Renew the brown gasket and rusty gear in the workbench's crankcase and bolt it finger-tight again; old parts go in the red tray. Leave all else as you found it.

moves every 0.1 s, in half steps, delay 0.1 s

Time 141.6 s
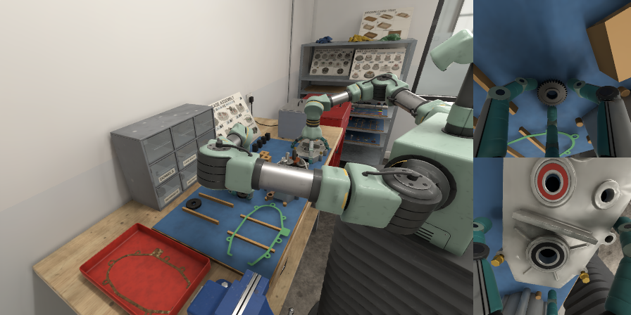C529 R584633499501600502571500430142t500401636i586549635m415549636e651555489 L500635429500600500550500587058t500537647i531482647m468481647e488564360

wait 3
L502486498
L502472498
L502448498
L504432500
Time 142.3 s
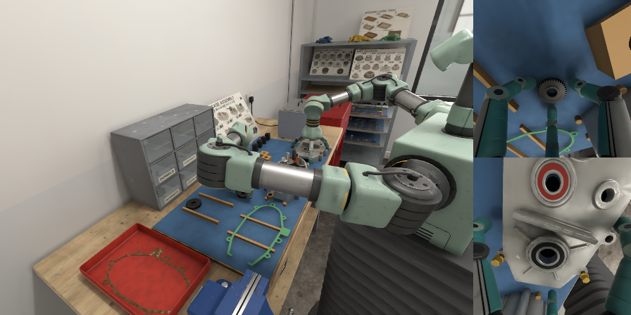C529 R584633499501600502571500430142t500401636i586549635m415549636e651555489 L500633429500600500550500587059t500538647i533481647m467481647e488563359

L512424505
L521424511
L543422527500496500500
L564418540500492500500
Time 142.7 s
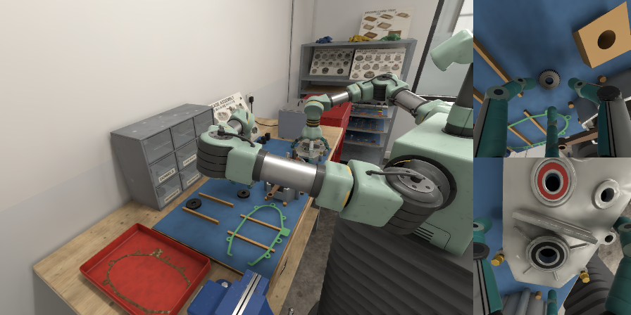C529 R584633499501600502571500430142t500401636i586549635m415549636e651555489 L502621430500600500550500587059t500538647i533481647m467481647e489557360

L583414553500490500500
L593414557500490500500
L599420558500490500500
L603430554500490500500
